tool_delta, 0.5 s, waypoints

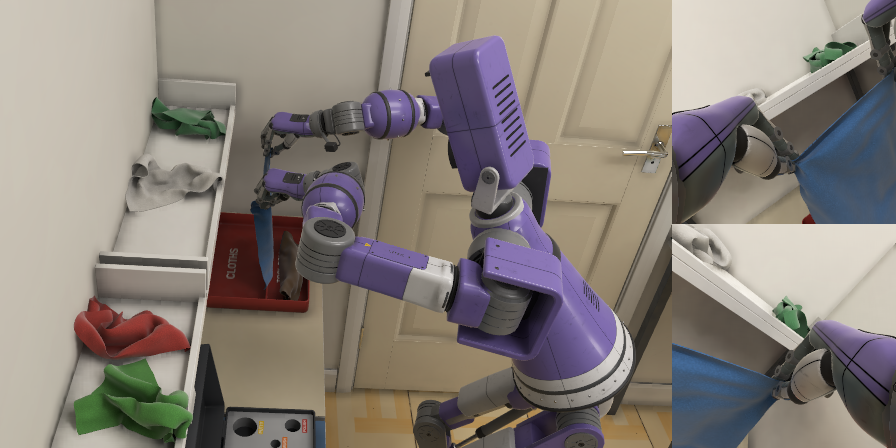R -68 1004 1644, -44 88 17, -87 -46 16, 0, tips 15 39 125, 23 49 125, 8 49 126, -10 43 56. L -63 1022 1452, -43 88 22, 87 46 -17, 0, tips 15 -41 125, 25 -49 125, 7 -46 125, -10 -43 56. Base. Camera 1305, 6 59 80, 100 -9 0

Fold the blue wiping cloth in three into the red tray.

R500495507500500500500t502521492i497491496m497491495r500499501 L499504506500500500500t501481493i496510496m498507496r500500500 B500500500
